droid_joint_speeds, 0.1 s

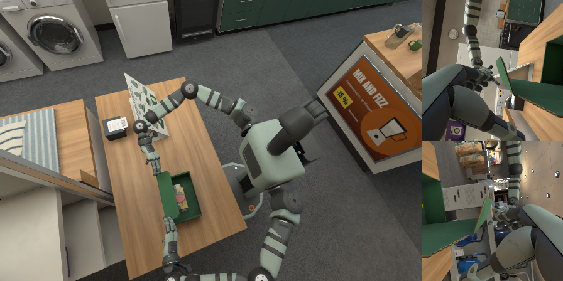R joints 107 42 49 73 -19 -64 -120, 567 -134 265, 30 58 -75, -48 78 41, 81, tips 13 -11 103, 18 89 104, 3 90 105, -11 90 103. L joints 103 46 62 72 4 -68 -136, 565 154 269, 29 -59 -75, 48 77 -42, 81, tips 13 11 103, 18 -89 104, 3 -90 105, -11 -90 102. Torso joints 772. Base. Camera 466 183 1197, -21 -37 -91, -94 32 9

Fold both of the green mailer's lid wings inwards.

[-0.02, -0.01, 0.00, -0.02, -0.01, -0.01, 0.00, 0.00, 0.000, 0.000, 0.000, 0.000, 0.000, 0.000, 0.000, 0.000, 0.000, 0.000, 0.000, 0.000, -0.03, -0.03, 0.00, -0.05, -0.02, -0.02, 0.00, 0.00, 0.000, 0.000, 0.000, 0.000, 0.000, 0.000, 0.000, 0.000, 0.000, 0.000, 0.000, 0.000, 0.000, 0.000, 0.000, 0.00]
